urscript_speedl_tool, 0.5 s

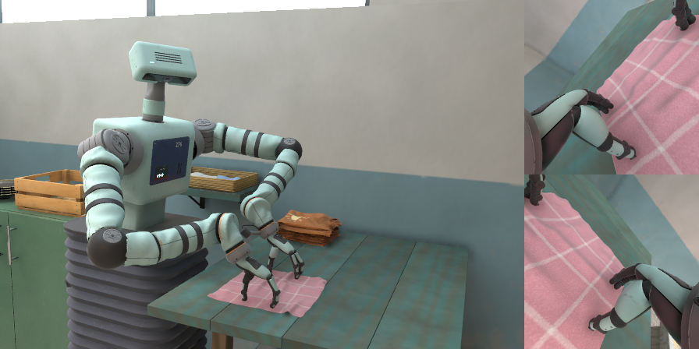R 6 511 1161, 0 100 0, 93 0 -36, 65, tips 13 1 104, 17 79 105, 4 78 105. L 75 511 1354, 0 100 0, -93 0 36, 71, tips 12 3 105, 18 -81 105, 3 -81 105. Base. Camera 1324, 0 16 99, 100 -3 0

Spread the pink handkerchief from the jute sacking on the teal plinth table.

speedl(in_tool([0.000, 0.000, 0.000, 0.00, 0.00, 0.00]), a=5) # right
rq_move(45) # right
set_thumb([0.000, 0.000, 0.000]) # right
set_index([0.000, 0.000, 0.000]) # right
set_middle([0.000, 0.000, 0.000]) # right
speedl(in_tool([0.000, 0.000, 0.000, 0.00, 0.00, 0.00]), a=5) # left
rq_move(88) # left
set_thumb([0.002, -0.027, 0.002]) # left
set_index([0.000, 0.017, 0.002]) # left
set_middle([0.000, 0.014, 0.001]) # left
set_base([0.000, 0.000, 0.000])
